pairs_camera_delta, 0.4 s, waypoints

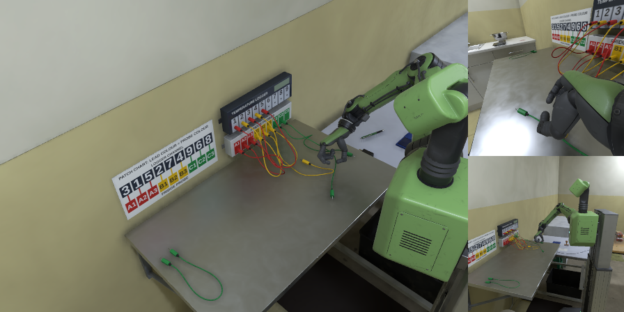R 353 33 1409, 6 100 1, -100 6 -2, 9, tips 17 29 106, 18 64 108, 6 43 74, -10 40 66. Base. Camera 1030, -8 -76 -65

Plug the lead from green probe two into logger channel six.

position x=-10 y=+89 z=-21 rotation rx=+6.7 ry=+3.5 rz=+1.0 grip=-1 thumb thumb_x=+1 thumb_y=+0 thumb_z=+0 index index_x=+0 index_y=+0 index_z=+0 middle middle_x=+0 middle_y=+0 middle_z=-1 ring ring_x=+0 ring_y=+0 ring_z=+0
